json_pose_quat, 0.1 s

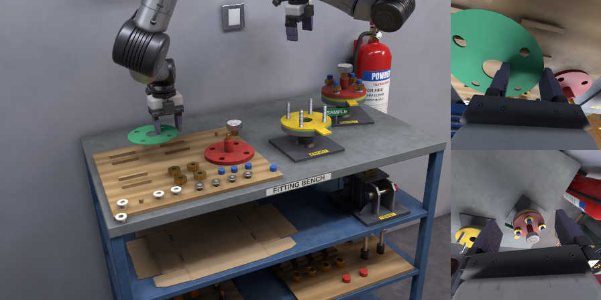R 417 -243 292, 10 -13 -99, 43 -89 16, 94. L 307 302 96, 0 0 -100, -7 -100 0, 53. Base. Camera -942 685 609, 83 -37 -42, -44 -90 -6
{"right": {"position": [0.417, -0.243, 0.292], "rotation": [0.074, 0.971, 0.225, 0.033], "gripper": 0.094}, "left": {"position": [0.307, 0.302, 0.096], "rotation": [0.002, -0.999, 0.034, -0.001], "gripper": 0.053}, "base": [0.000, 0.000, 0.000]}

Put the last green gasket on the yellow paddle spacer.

{"left": {"position": [0.287, 0.253, 0.110], "rotation": [0.001, -0.999, 0.034, 0.000], "gripper": 0.047}}
